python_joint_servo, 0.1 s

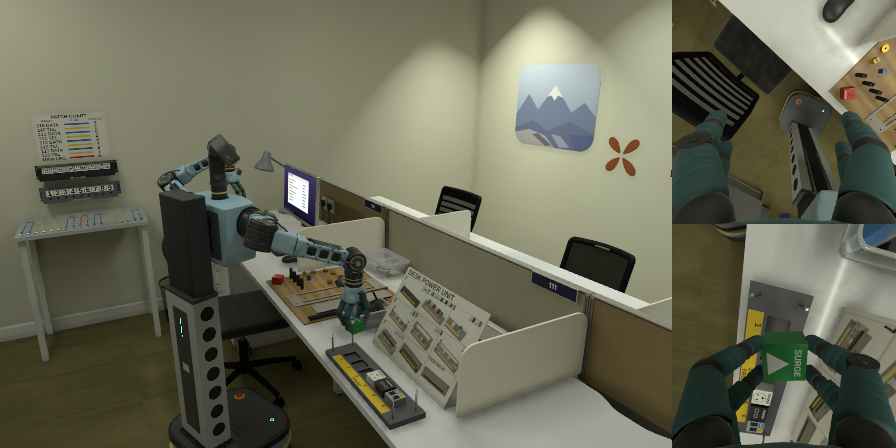R joints 72 135 -94 108 98 -70 -23, 139 -611 889, 0 1 -100, 99 -11 0, 38, tips 19 -27 130, 19 28 131, -19 27 131, -19 -27 131. L joints 150 83 -113 126 -61 115 -22, 309 322 1127, 0 1 -100, 34 -94 0, 112, tips 19 66 131, 19 -66 131, -19 -66 131, -19 66 131. Torso joints 670. Base. Camera -957 -1637 1672, 68 68 -28, 70 -71 -2
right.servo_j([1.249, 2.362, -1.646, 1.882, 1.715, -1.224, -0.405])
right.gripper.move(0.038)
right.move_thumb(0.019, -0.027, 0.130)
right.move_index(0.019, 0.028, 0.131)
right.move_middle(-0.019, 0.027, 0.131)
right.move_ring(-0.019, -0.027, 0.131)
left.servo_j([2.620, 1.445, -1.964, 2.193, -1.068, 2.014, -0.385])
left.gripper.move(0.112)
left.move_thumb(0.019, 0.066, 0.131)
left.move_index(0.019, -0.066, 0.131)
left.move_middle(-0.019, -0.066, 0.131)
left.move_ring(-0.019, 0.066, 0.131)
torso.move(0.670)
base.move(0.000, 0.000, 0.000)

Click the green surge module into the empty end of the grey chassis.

right.servo_j([1.281, 2.310, -1.837, 1.828, 1.651, -1.064, -0.192])
right.gripper.move(0.023)
right.move_thumb(0.018, 0.000, 0.119)
right.move_index(0.019, -0.014, 0.109)
right.move_middle(-0.019, -0.015, 0.108)
right.move_ring(-0.019, 0.014, 0.109)
